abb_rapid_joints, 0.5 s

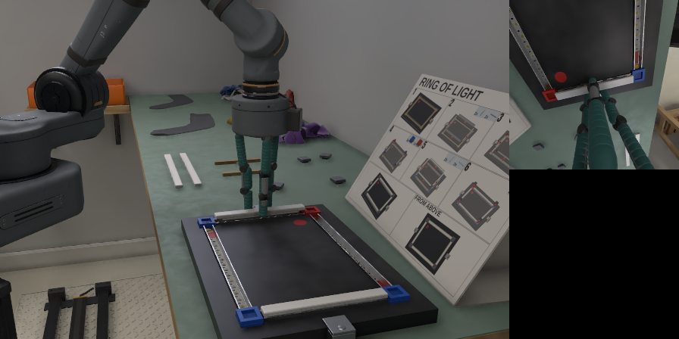R joints -4 77 28 104 -15 56 17, 319 -337 47, 0 0 -100, -97 25 0, 27. Torso joints 717. Base. Camera -425 -749 381, 83 47 -30, 50 -87 0
MoveAbsJ [-3.6,76.8,27.7,104.4,-15.2,55.9,16.6], vmax, fine, tool0;
g_MoveTo 26.6;
Set_torso [717.0];
Set_base [0.0,0.0,0.0];

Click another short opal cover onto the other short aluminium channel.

MoveAbsJ [-4.0,77.3,29.5,104.8,-14.5,53.3,17.4], vmax, fine, tool0;
g_MoveTo 18.8;
